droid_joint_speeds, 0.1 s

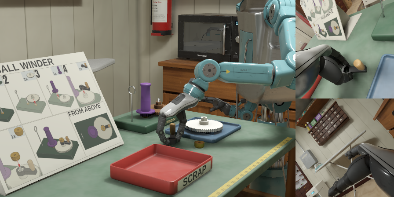R joints -23 18 -3 47 23 82 86, 220 -386 745, 89 46 5, 42 -86 29, 96, tips 15 -12 123, 21 106 124, 4 106 125. L joints 11 57 0 89 43 -60 26, 483 543 868, 0 -3 -100, -92 -38 1, 24, tips 15 -29 124, 21 -67 125, 4 -67 125. Torso joints 323. Base. Camera 612 1784 1270, -4 -97 -22, -100 5 0

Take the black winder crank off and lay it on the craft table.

[0.00, 0.00, 0.00, 0.01, 0.00, -0.01, -0.01, 0.00, 0.000, 0.000, 0.000, 0.000, 0.000, 0.000, 0.000, 0.000, 0.000, 0.04, -0.02, -0.04, -0.06, -0.01, 0.03, -0.03, 0.91, 0.000, 0.000, 0.000, 0.000, 0.000, 0.000, 0.000, 0.000, 0.000, 0.000, 0.000, 0.000, 0.00]
